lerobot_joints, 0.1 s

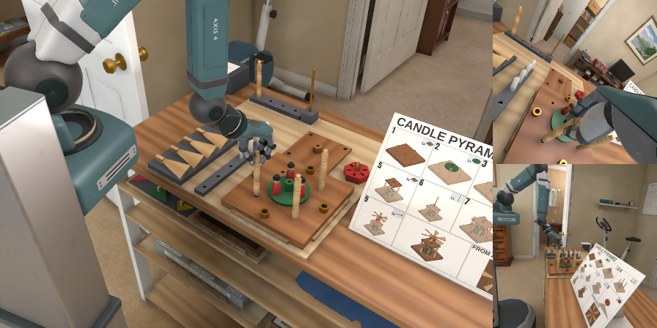R joints 37 44 139 -44 0, 396 -232 154, 6 -4 -100, 80 -60 7, 7, tips 14 34 124, 23 56 125, 6 56 125. Torso joints 810. Base. Camera -418 -545 843, 72 30 -63, 38 -92 -1
{"j1.pos": 36.8, "j2.pos": 44.4, "j3.pos": 139.1, "j4.pos": -44.5, "j5.pos": 0.3, "grip.pos": 7, "thumb_x.pos": 14.5, "thumb_y.pos": 34.0, "thumb_z.pos": 124.0, "index_x.pos": 23.3, "index_y.pos": 56.0, "index_z.pos": 125.0, "middle_x.pos": 5.9, "middle_y.pos": 56.4, "middle_z.pos": 125.4, "t1.pos": 810.2, "forward.pos": 0.0, "left.pos": 0.0, "turn_left.pos": 0.0}

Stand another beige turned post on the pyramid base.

{"j1.pos": 36.8, "j2.pos": 45.0, "j3.pos": 138.8, "j4.pos": -44.9, "j5.pos": 0.2, "grip.pos": 0, "thumb_x.pos": 14.2, "thumb_y.pos": 47.2, "thumb_z.pos": 120.0, "index_x.pos": 22.4, "index_y.pos": 49.8, "index_z.pos": 123.1, "middle_x.pos": 5.6, "middle_y.pos": 50.2, "middle_z.pos": 122.5, "t1.pos": 810.2, "forward.pos": 0.0, "left.pos": 0.0, "turn_left.pos": 0.0}
